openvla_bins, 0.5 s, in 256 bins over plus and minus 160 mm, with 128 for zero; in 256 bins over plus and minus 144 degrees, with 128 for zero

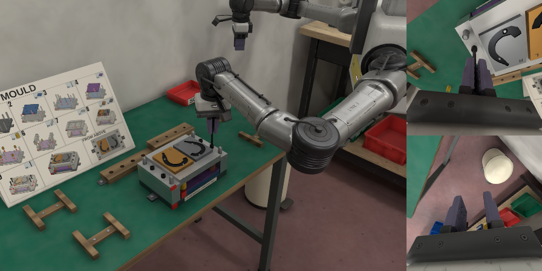R 148 -371 1560, 0 83 56, -3 -56 83, 31. L 26 -24 1102, -1 82 57, -99 7 -12, 6. Base. Camera 754, 1 -83 -56

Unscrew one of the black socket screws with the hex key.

128 128 128 128 128 128 83 127 125 127 128 157 148 0 128 128 128
